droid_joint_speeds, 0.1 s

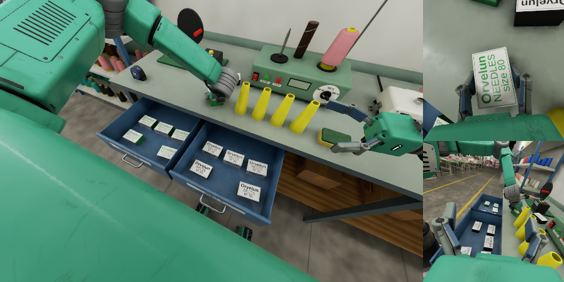R joints 124 43 31 116 45 -51 39, 417 -113 1061, -11 99 -7, 99 11 -1, 116. L joints 105 24 48 100 56 72 126, 608 262 868, 53 40 -74, 61 -80 0, 58. Torso joints 311. Base. Camera 108 31 1303, 50 25 -83, 45 -90 0

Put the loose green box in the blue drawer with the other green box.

[0.00, 0.00, 0.00, 0.00, 0.00, 0.00, 0.00, 0.00, 0.00, 0.00, 0.00, -0.01, 0.01, 0.00, -0.02, 0.54, 0.000, 0.000, 0.000, 0.00]
